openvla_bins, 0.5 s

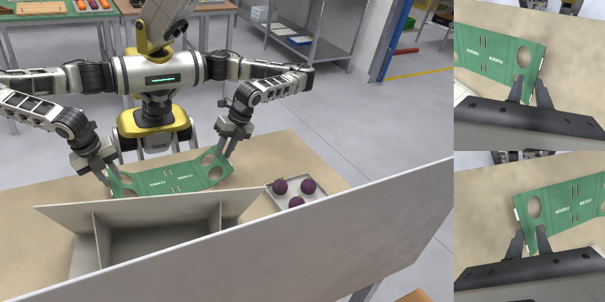R -319 77 932, 23 68 69, 88 -45 15, 26. L -12 7 1061, -36 82 45, 83 7 55, 25. Base. Camera 712, 7 -79 -61

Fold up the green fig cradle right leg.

112 155 141 121 118 141 56 139 149 152 135 138 116 55 128 128 128
